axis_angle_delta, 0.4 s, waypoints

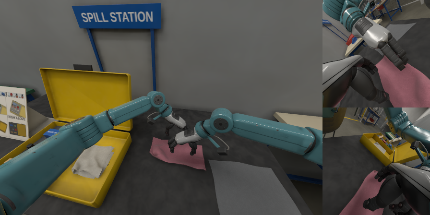R 440 -30 88, 0 0 -100, 2 100 0, 69, tips 15 5 124, 21 88 125, 4 89 125. L 525 2 88, 0 0 -100, 1 100 0, 69, tips 15 -5 125, 21 -89 125, 4 -89 125. Base. Camera 164 15 529, 79 14 -60, 17 -99 0

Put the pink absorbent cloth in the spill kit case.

right position: 0.0 1.6 -2.2; rotation: 0.39 -0.76 -0.52 0.2; gripper: 6.9; thumb: 0.0 0.0 0.0; index: 0.0 0.0 0.0; middle: 0.0 0.0 0.0
left position: 0.0 -1.4 -2.3; rotation: -0.71 -0.53 0.45 0.1; gripper: 6.9; thumb: 0.0 0.0 0.0; index: 0.0 0.0 0.0; middle: 0.0 0.0 0.0
base: 0.0 0.0 0.0
